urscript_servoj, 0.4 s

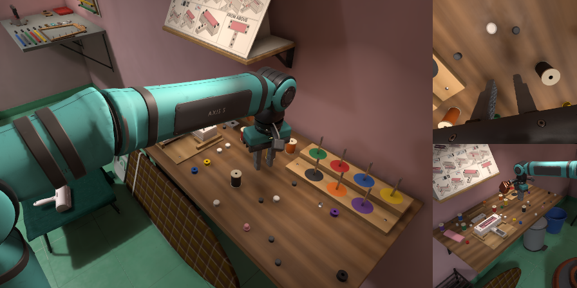R joints 1 1 102 0 77 -68, 665 -4 72, 0 1 -100, -93 38 0, 27. Camera 214 -334 588, 51 59 -63, 74 -67 -3
servoj([0.0097, 0.0186, 1.7727, 0.0086, 1.3458, -1.1950])
rq_move(193)

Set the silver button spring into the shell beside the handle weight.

servoj([0.1937, 0.1008, 1.7050, -0.0002, 1.3386, -1.2602])
